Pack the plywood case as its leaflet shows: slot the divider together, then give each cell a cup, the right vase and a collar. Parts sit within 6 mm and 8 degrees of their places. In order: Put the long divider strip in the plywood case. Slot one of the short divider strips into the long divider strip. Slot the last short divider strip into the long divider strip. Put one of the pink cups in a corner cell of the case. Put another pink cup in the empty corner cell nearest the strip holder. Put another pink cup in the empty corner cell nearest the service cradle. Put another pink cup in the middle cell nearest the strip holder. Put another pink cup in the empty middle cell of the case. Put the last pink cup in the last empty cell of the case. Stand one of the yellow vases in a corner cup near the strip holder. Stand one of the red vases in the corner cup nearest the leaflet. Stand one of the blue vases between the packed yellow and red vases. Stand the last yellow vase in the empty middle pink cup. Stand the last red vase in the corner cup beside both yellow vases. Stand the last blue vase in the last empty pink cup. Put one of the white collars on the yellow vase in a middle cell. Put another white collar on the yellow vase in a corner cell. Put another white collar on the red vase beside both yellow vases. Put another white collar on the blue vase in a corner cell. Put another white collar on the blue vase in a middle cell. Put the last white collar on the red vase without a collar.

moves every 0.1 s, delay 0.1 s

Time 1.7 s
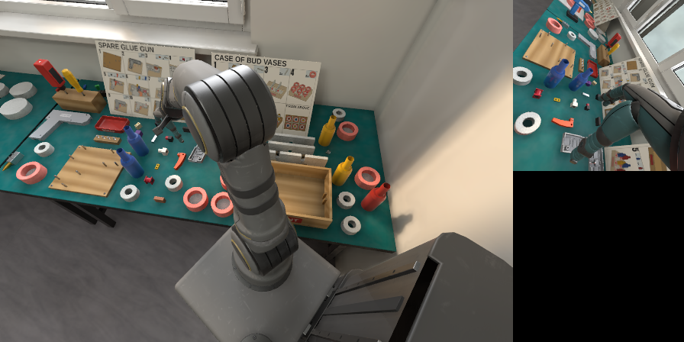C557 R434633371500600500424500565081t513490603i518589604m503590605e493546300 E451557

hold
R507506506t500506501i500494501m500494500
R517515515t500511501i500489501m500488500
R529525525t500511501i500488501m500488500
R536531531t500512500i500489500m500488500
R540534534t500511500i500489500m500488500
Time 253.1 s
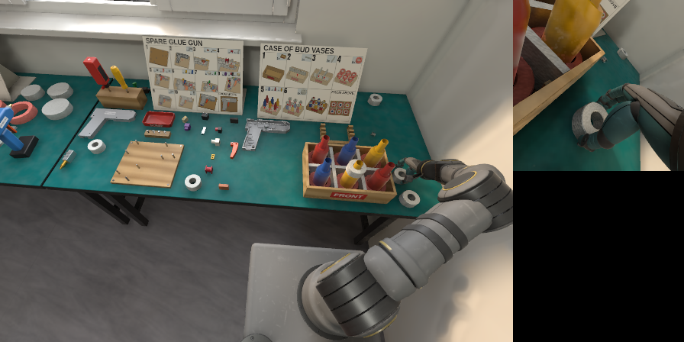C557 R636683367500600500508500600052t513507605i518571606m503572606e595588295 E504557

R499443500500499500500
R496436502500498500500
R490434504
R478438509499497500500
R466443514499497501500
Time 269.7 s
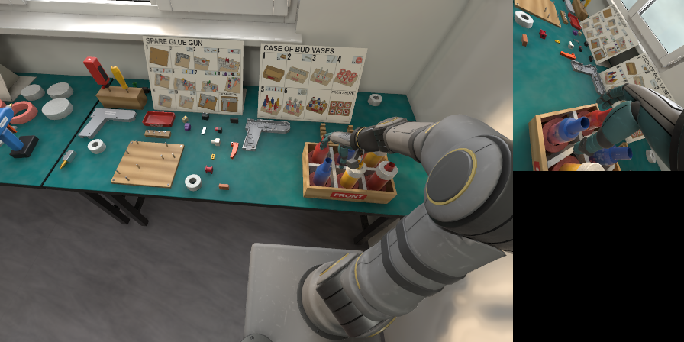C557 R552642356502600500445501584072t513497605i518581606m503582605e554546276 E504557

R434511502500485501500
R434511502500484500500
R434511502500484500500
R434511503500484501500
R434511503500485501500
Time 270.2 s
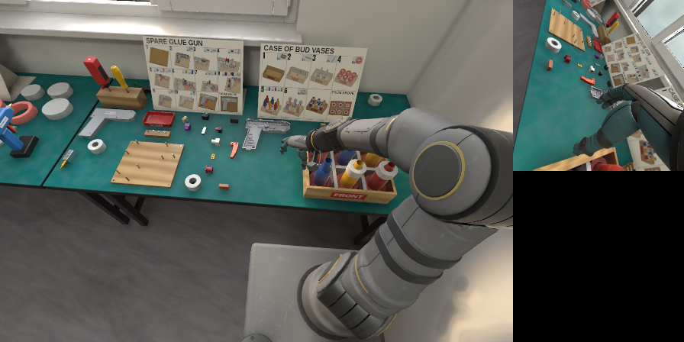C557 R523647356501600500427501569072t513497605i518581606m503582605e554548284 E504557

R434511503500485501500
R434511503500485500500
R434511502500484501500
R434511502500484501500
R434510502500484501500
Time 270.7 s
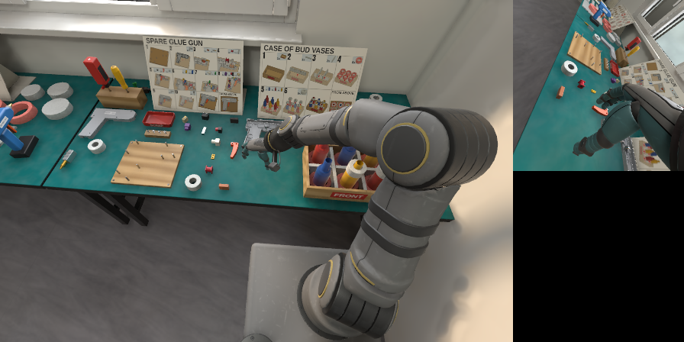C557 R494652357501600500413501550072t513497605i518581606m503582605e548554297 E504557

R434510502500484500500
R434510502501485500500
R434511502501485501500
R434511502500485501500
R435513503500484501500
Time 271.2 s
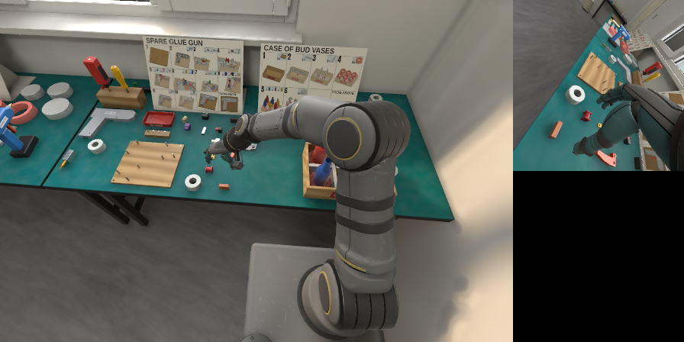C557 R466656358501600500404501528072t513497605i518581606m503582605e533564308 E504557

R440521502500483501500
R448531502501482501500
R463540502501483501500
R478542502501486501500
R491530501500491501500
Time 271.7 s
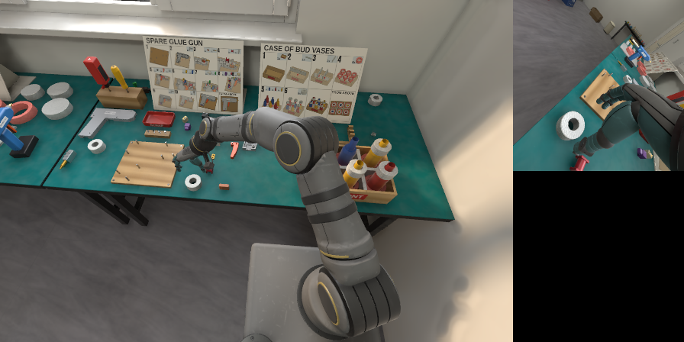C557 R443668358501600500400501503072t513497605i518581606m503582605e519583317 E504557

R498515500
hold
hold
hold
hold
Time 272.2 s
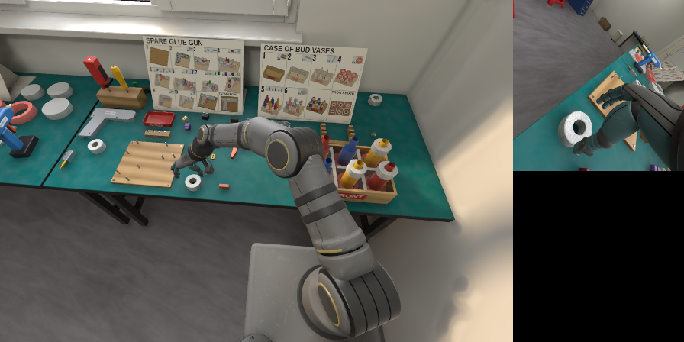C557 R441674358500600500400500498072t513497605i518581606m503582605e519587318 E504557

hold
hold
R501498501
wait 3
R501511499
R501521499
R501526499
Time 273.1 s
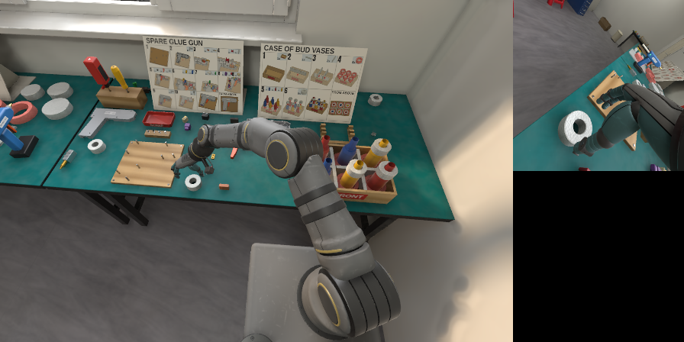C557 R441677358500600500400500497072t513497605i518581606m503582605e518589319 E504557

R501523500
R501519500
R501516500
R501511500
R501505500
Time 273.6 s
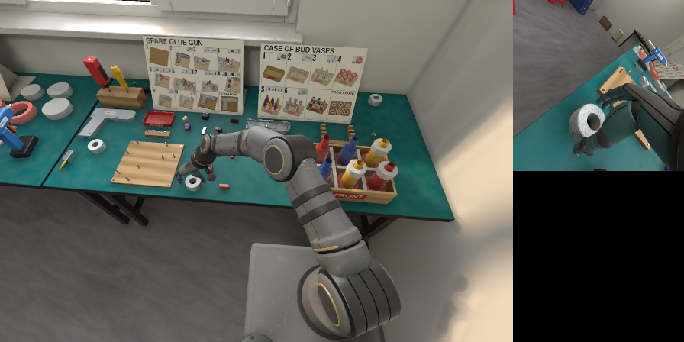C557 R441686358500600500400500497072t513497605i518581606m503582605e517595320 E504557

hold
Rt500502500i500498500m500497500
Rt500505500i500496500m500495500
Ri500496500
Rt500504500i500496500m500495500
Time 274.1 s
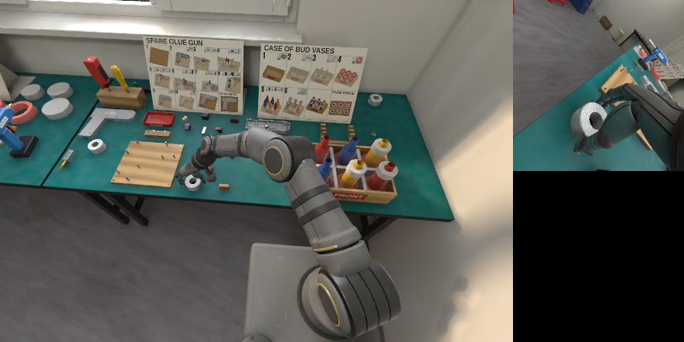C557 R441686358500600500400500498064t513501605i518578606m503578605e517595320 E504557

Rt499504500i500496500m500495500
Rt499504500i500496500m500495500
Rt500504500i500496500m500495500
Rt500504500i500496500m500495500
Rt500504500i500496500m500495500
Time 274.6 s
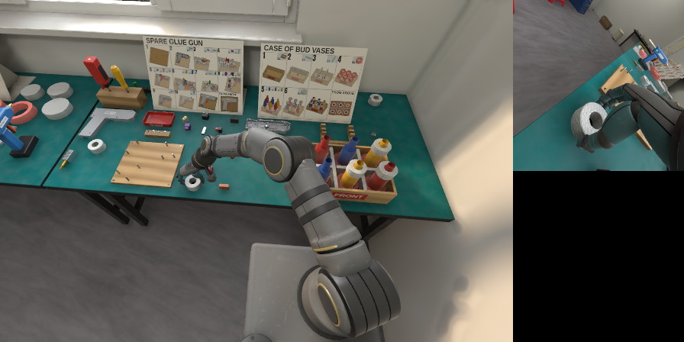C557 R441686358500600500400500498054t513505605i518572606m503571605e517595320 E504557

Rt500499500i500496500m500501500
Rt500503500i500499500m500499500
Rt500508500i500497500m500498500
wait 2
Ri500496500m500497499
hold
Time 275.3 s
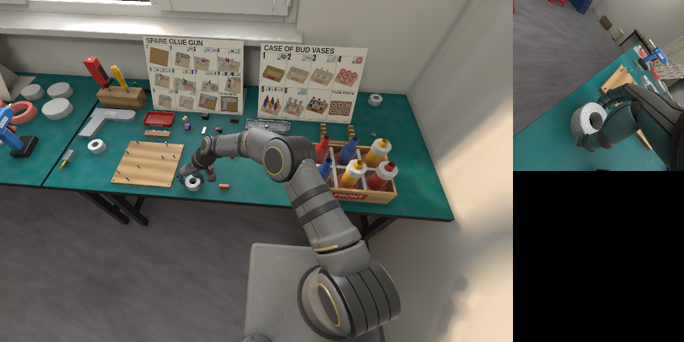C557 R441686358500600500400500498052t513506605i518571606m503571606e517595320 E504557

hold
R501486500
R501471500
R501454500500501500500e502466490
R504446501500504500500
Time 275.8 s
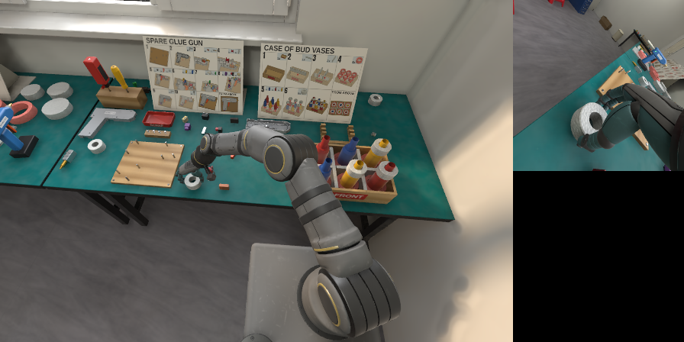C557 R441681358500600500400500498052t513506605i518571606m503571605e518590319 E504557

R518449506500508500500
R535458514500513500500
R551470521500516500500
R560479523499517500500
R564484523499517500500
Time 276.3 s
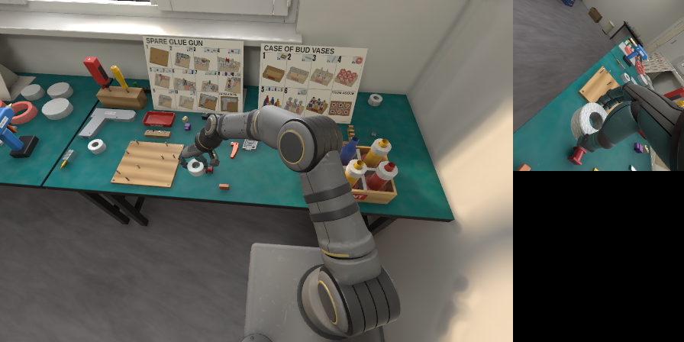C557 R453662363500600501401500513052t513506605i518571606m503571605e528574314 E504557

R566485521499517500500
R567484518500517499500
R568484515500517499500
R568484511500517499500
R569484508500517500500
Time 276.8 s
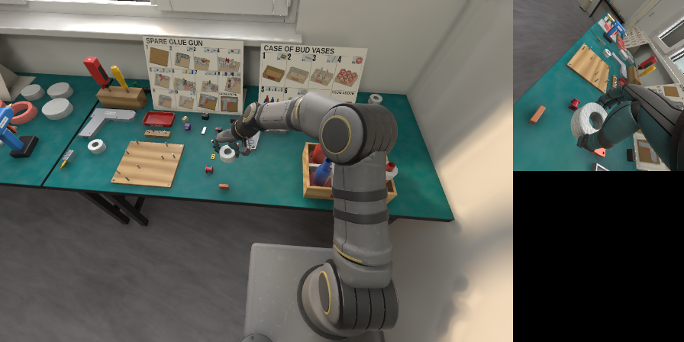C557 R481656372500600500408500538052t513506605i518571606m503571605e543564309 E504557

R569484504499517500500
R569484501500517500500
R569484497499517500500e518481472
R568484494500517500500
R567483490500516500500
